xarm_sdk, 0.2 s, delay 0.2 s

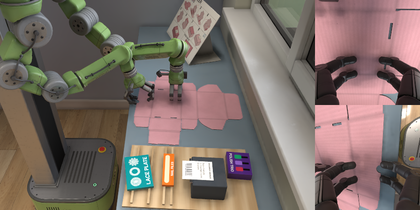R 418 -15 749, 33 -2 -94, -94 7 -33, 50, tips 18 -31 131, 18 35 130, -18 35 130, -18 -31 130. L 570 33 740, 2 -1 -100, 7 100 0, 45, tips 18 31 130, 18 -30 130, -18 -30 130, -18 30 130. Base. Camera 502 -1107 1623, -1 77 -64, 100 1 0
right.set_servo_cartesian([418.5, -14.6, 749.4, -160.7, 0.1, -94.1])
right.set_gripper_position(338)
right.move_thumb(18.4, -31.3, 130.8)
right.move_index(18.4, 34.8, 130.4)
right.move_middle(-18.4, 35.1, 130.4)
right.move_ring(-18.4, -30.8, 130.4)
left.set_servo_cartesian([570.4, 33.4, 740.4, -179.8, 0.9, 175.8])
left.set_gripper_position(304)
left.move_thumb(18.5, 30.7, 130.4)
left.move_index(18.4, -30.4, 130.0)
left.move_middle(-18.4, -30.3, 130.5)
left.move_ring(-18.4, 30.1, 130.3)
base.move(0.0, 0.0, 0.0)

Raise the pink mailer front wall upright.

right.set_servo_cartesian([425.5, -16.3, 763.2, -158.2, 0.0, -94.1])
right.set_gripper_position(247)
right.move_thumb(18.4, -31.1, 131.3)
right.move_index(18.4, 27.9, 130.8)
right.move_middle(-18.4, 27.3, 130.6)
right.move_ring(-18.4, -31.1, 130.1)
left.set_servo_cartesian([564.7, 34.6, 721.7, -179.9, -0.1, 176.0])
left.set_gripper_position(344)
left.move_thumb(18.5, 30.8, 133.2)
left.move_index(18.4, -35.4, 134.0)
left.move_middle(-18.4, -35.5, 133.5)
left.move_ring(-18.4, 36.1, 133.3)
base.move(0.1, -0.2, 0.0)
